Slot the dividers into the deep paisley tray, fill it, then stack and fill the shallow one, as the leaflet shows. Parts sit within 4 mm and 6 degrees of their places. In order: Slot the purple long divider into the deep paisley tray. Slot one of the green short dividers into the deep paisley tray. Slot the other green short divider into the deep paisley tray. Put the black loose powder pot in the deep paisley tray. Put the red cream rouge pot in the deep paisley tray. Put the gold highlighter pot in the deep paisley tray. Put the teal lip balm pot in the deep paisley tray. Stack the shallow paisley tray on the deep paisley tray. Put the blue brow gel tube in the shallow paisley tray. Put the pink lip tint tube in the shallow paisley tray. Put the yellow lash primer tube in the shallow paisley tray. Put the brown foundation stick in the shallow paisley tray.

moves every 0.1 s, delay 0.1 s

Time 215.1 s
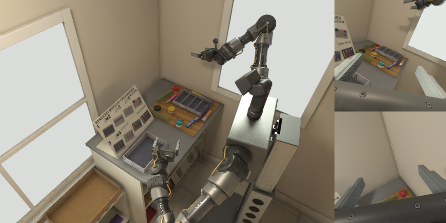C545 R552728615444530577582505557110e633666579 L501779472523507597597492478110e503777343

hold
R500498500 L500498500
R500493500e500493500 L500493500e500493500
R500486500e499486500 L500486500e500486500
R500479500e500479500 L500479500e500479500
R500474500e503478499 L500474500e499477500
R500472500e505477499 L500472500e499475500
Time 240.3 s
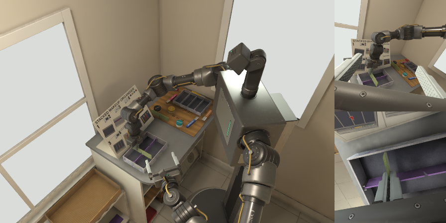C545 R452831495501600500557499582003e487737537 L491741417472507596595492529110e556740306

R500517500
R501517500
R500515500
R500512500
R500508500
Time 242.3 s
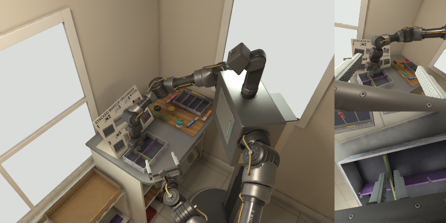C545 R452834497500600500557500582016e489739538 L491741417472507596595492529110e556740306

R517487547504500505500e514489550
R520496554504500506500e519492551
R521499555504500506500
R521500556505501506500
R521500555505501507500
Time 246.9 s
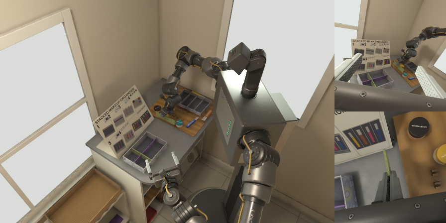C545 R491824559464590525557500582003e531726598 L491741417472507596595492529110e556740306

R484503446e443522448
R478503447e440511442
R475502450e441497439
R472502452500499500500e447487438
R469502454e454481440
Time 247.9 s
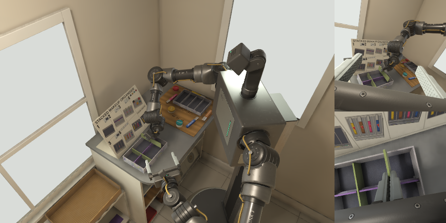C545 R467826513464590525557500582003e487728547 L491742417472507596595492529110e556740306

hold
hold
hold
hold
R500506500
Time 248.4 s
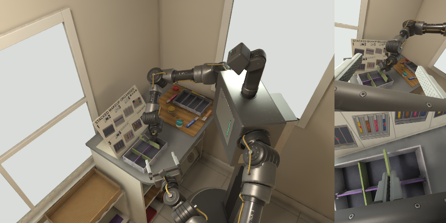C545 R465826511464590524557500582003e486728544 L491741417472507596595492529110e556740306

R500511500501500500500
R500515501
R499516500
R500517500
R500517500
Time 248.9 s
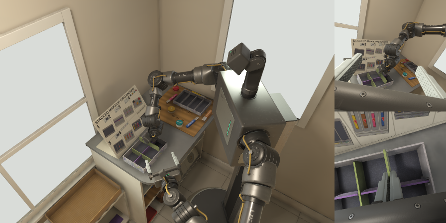C545 R465833511464590525557499582003e487732543 L491741417472507596595492529110e556740306

R500517500
R501516500
R500513500
R501510500
R500505500
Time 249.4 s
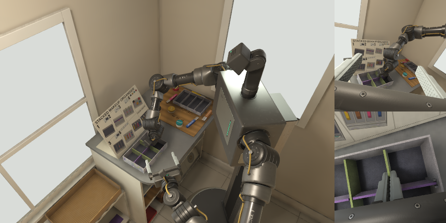C545 R465840511464590525557499582003e489737542 L491741417472507596595492529110e556740306

hold
hold
R500501500500500500513
hold
hold
hold
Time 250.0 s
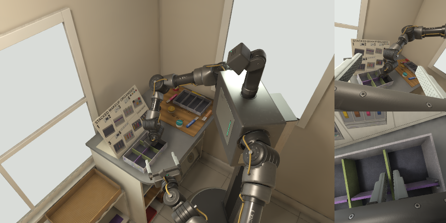C545 R465841511464590525557500582016e489738542 L491741417472507596595492529110e556740306

R501494499
R503485498
R506474500500499500500
R509467506500498498500e495477511
R510470520500495496540
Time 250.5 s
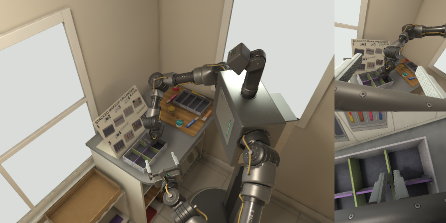C545 R466834511464590525556500583016e488735543 L491741417472507596595492529110e556740306

R510481538500491493540
R511494552500488491540
R510499557500486490540
R510502558499486490539
R510502557499486490500
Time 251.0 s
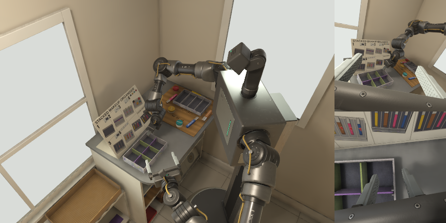C545 R472828532472594519540493592055e495724565 L491741417472507596595492529110e557739306

R510501557499486491500
R509501555498486491500e532483539
R509502557498486491500
R509502556497486491500
R510502557497486492500
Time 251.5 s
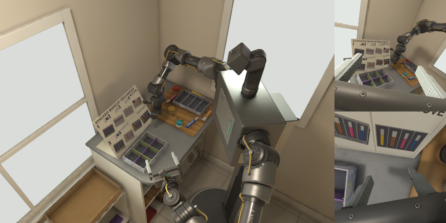C545 R476829560484598511515491598072e511717587 L491741417472507596595492529110e557740306

R510501556497485492500e529495522
R510501557497485492500
R510501557496485492500
R509501551496487494500
R507501539497490496500
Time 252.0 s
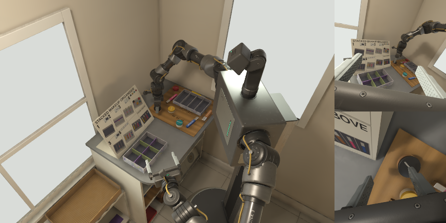C545 R482830589496600502489497599072e524714597 L491741417472507596595492529110e556740306

R504501523499494497500
R501500510
hold
R500499500500500500500
hold
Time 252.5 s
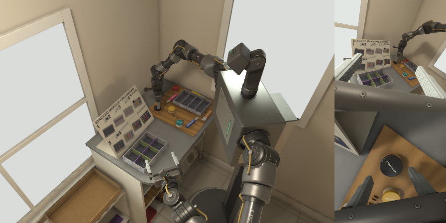C545 R483830597500600500482500598072e525714598 L491741417472507596595492529110e556740306

hold
R499510502
R497519503
R498524502
R499522501
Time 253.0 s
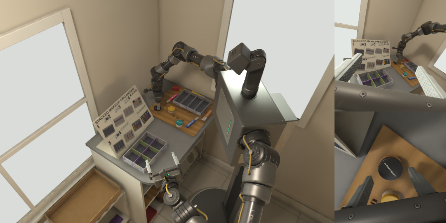C545 R482834598500600500482500598072e524717596 L491741417472507596595492529110e556740306

R500517500
R500511500
R500506500
R500502500
hold
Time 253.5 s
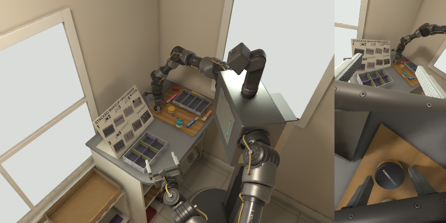C545 R482841598500600500482500598072e521722593 L491741417472507596595492529110e556740306

R500499500500500500472
hold
R501500500
hold
hold
hold
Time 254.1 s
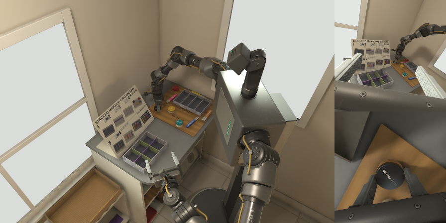C545 R482841598500600500482500598055e521722593 L491741417472507596595492529110e556740306

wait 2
R500490500
R500478499
R498465493
R498462484
R496470467e499482503
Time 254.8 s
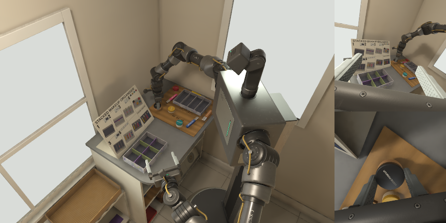C545 R482832596499600500482500598055e524717596 L491741417472507596595492529110e556740306

R494482453
R492493443
R490498441
R489500439
R489500441
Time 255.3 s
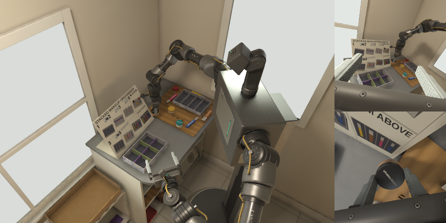C545 R478825572500600500482500598055e519713594 L491742417472507596595492529110e557740306

R487501440e467505471
R485501441
R482501442
R481501443
R480501444
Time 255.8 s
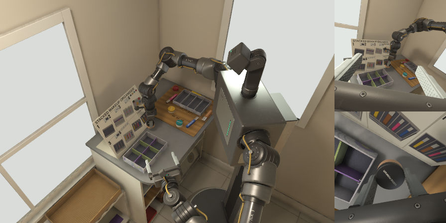C545 R471826542500600500482500598055e503716579 L491741417472507596595492529110e557739306

R478501443
R478501444
R476501444
R474501445e476505446
R473502446
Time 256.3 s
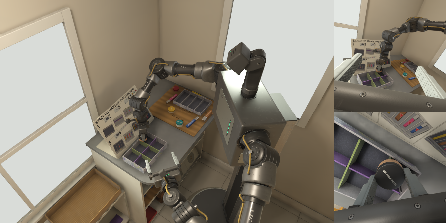C545 R459826514500600500482500598055e489721557 L491741417472507596595492529110e556739306

R472501447
R473501448
R477501458
R484501470
R492501486
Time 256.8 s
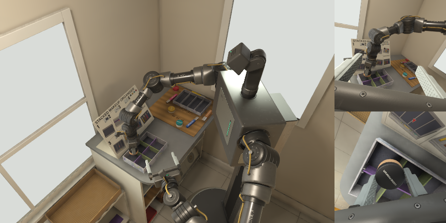C545 R446827490500600500482500598055e482724529 L491742417472507596595492529110e557740306

R497500496
hold
hold
hold
R500508499
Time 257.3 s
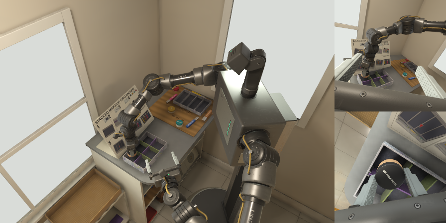C545 R445827488500600500482500598055e481724524 L491741417472507596595492529110e557740306

R500516499
R501523500
R500522500
R500522501
R500520500
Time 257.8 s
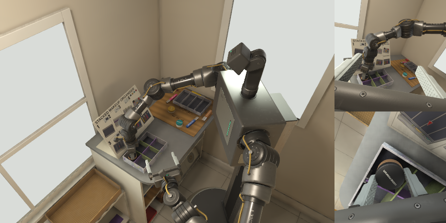C545 R445836488500600500482500598055e483730521 L491741417472507596595492529110e557740306

R500515500
R500510499500500500510
R500504500500500500506
hold
hold
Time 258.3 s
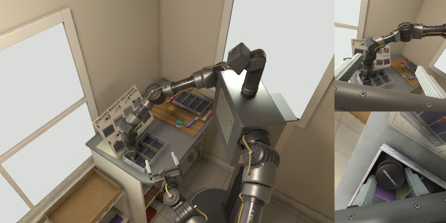C545 R445842488500600500482500598061e484735517 L491741417472507596595492529110e557740306

hold
hold
R500490500
R501479501
R503468508500501501500
R508466517501503501508
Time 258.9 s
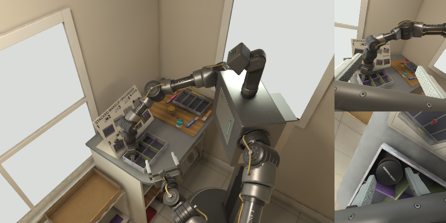C545 R445837488500600500482500598061e483732520 L491741417472507596595492529110e557740306

R513474533501506501500
R519486545501508500500
R522496554501509500500e511491555
R522499555501509501500e514492553
R523500555502509502500
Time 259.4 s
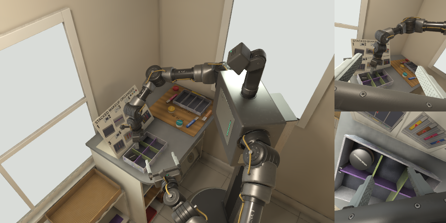C545 R453828508498600502494498600069e484723543 L491741417472507596595492529110e557740306

R524500554502510502500
R523500554501510501500
R523500554501509501500
R523500556501509501500
R523500555501509502500
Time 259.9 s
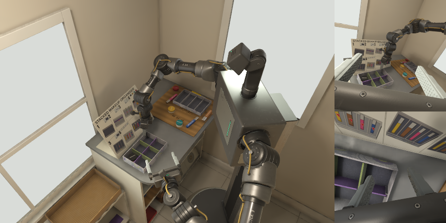C545 R465828534495600505510495599069e495721568 L491741417472507596595492529110e557740306

R523501555501510502500
R523501554501510502500e532492536
R523500554502510502500
R522500554501509502500
R523501555501509502500
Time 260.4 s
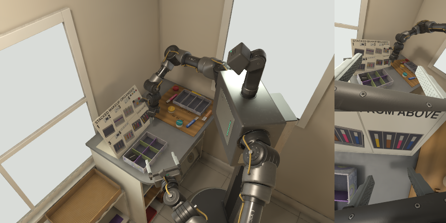C545 R476828562493599508527494596069e511718587 L491741417472507596595492529110e556740306

R523501555501509502500
R523500554501510503500
R522501554501510503500
R522501555501510503500
R523501555501509502500
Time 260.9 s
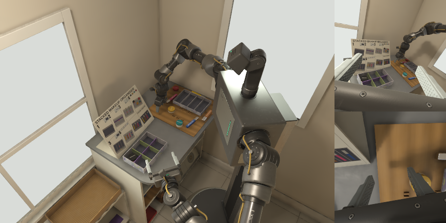C545 R487828589490599511543494590069e530715600 L491741417472507596595492529110e556740306

R523501555501509502500
R523502554501509503500
R523502555501510503500
R524502555501509503500
R522501554500509503500
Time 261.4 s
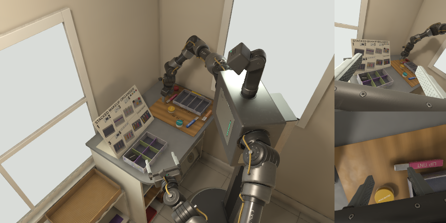C545 R499829616488598514557495582069e545712607 L491741417472507596595492529110e556740306

R523502554500509503500
R522502554501510503500
R523502555501510503500
R522501554501509503500
R522501552501508503500
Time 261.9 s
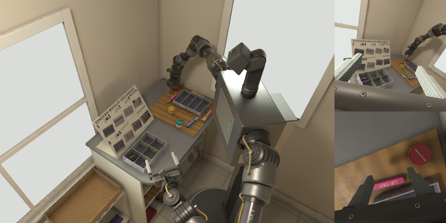C545 R510830643486598516570498572069e551712608 L491741417472507596595492529110e556740306

R518501543501507503500
R513501530500505502500
R506500515500503501500
hold
hold
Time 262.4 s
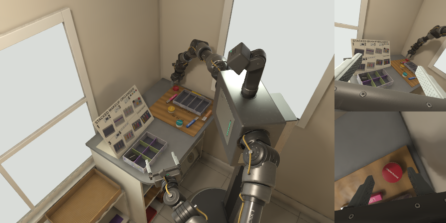C545 R517831659484597518576500565069e550717607 L491741417472507596595492529110e556740306

R500500500
hold
hold
R500510501
R501520502
R501526501
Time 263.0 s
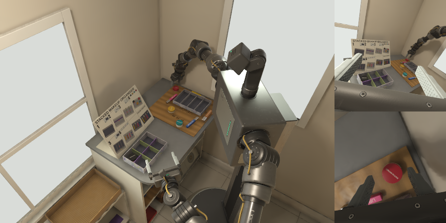C545 R517832660484597518576500565069e550718607 L491741417472507596595492529110e556740306

R501524501
R500519500
R500513499
R500506500
hold
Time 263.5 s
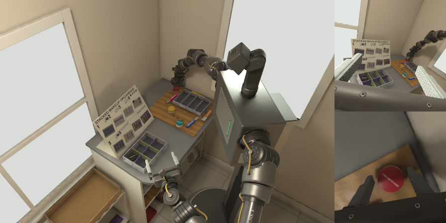C545 R517843660484597518576500565069e547731603 L491741417472507596595492529110e556740306

hold
R500500499500500500472
hold
hold
hold
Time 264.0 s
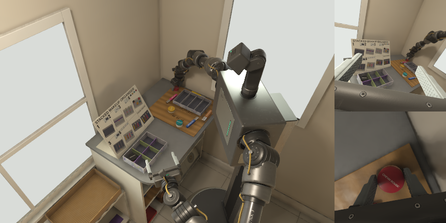C545 R517843660484597518576500565051e546732602 L491741417472507596595492529110e556740306

hold
hold
R500490500
R500478500
R498465496501501500500
R496463487500502500500
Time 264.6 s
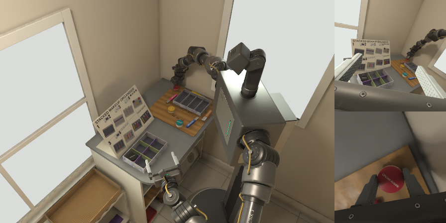C545 R517838660484597519576500565051e547726604 L491741417472507596595492529110e556740306

R491470471499503500500
R485481457499504500500
R481492448499505500500
R480497446499506500500
R480500446499506499500
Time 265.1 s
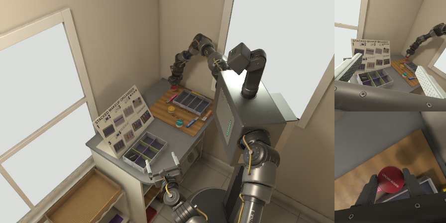C545 R511827642485597520580500560051e555710609 L491741417472507596595492529110e557740306

R480500446500506499500
R480500445500506500500
R481501444499506500500e480504495
R481501446499506500500
R479501445499506500500
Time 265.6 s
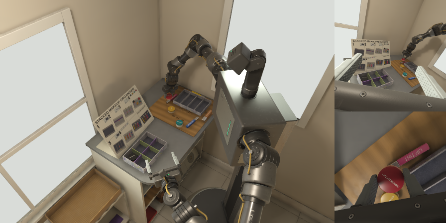C545 R501827615488597520586500551051e550711608 L491741417472507596595492529110e556740306

R481502445500506499500
R480501446500506500500
R481501446500505500500
R480501445500506500500
R480501445500506500500e458511476
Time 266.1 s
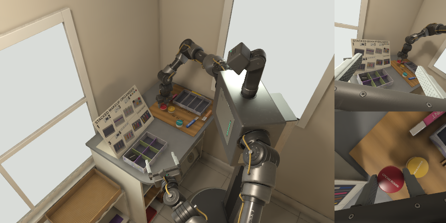C545 R491828588490597521591500542051e535716602 L491741417472507596595492529110e556740306

R480501446500506500500
R481501446500506499500
R481501445500506499500
R481501445500506500500
R481501445500506500500
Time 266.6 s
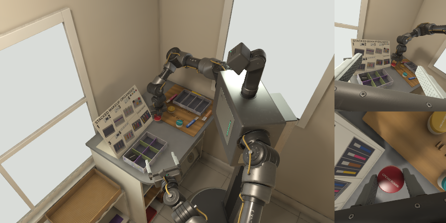C545 R481828561492597522595500532051e514722588 L491741417472507596595492529110e556740306

R481502445501506500500
R481502446501506500500e465510453
R481502446500505500500e468508451
R481501447500505500500e470504450
R485501457500505500500e476500457
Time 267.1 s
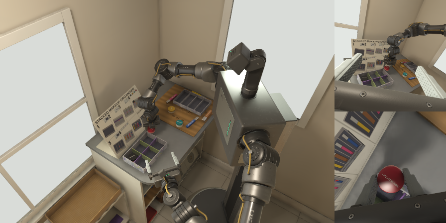C545 R472829534495597524597500522051e497728566 L491741417472507596595492529110e556740306

R489501469e483498467
R494500485500502500500
R499500495
hold
hold
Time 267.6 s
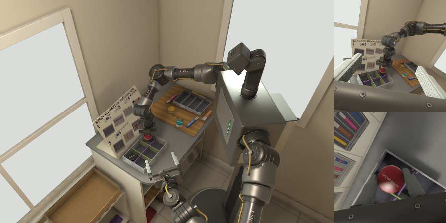C545 R468829523496597524598500518051e489728552 L491741417472507596595492529110e557740306

hold
R500508500
R500517500
R500522500
R500522501
